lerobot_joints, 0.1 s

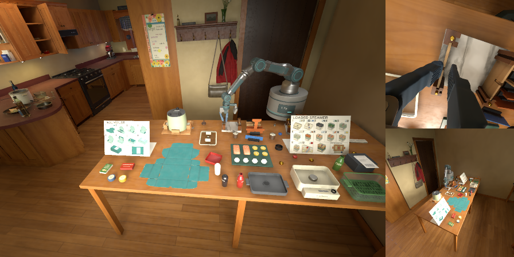R joints 55 66 73 0 42 -67, 410 -542 866, -1 2 -100, -20 98 2, 16. Torso joints 318. Base. Camera 1851 -239 1730, -76 -36 -55, -38 92 -7
{"j1.pos": 55.1, "j2.pos": 65.8, "j3.pos": 73.3, "j4.pos": 0.3, "j5.pos": 41.6, "j6.pos": -66.9, "grip.pos": 18, "t1.pos": 317.9, "forward.pos": 0.0, "left.pos": 0.0, "turn_left.pos": 0.0}

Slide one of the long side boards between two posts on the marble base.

{"j1.pos": 54.4, "j2.pos": 61.3, "j3.pos": 81.6, "j4.pos": 0.2, "j5.pos": 37.8, "j6.pos": -70.2, "grip.pos": 18, "t1.pos": 317.9, "forward.pos": 0.1, "left.pos": 0.2, "turn_left.pos": 0.0}
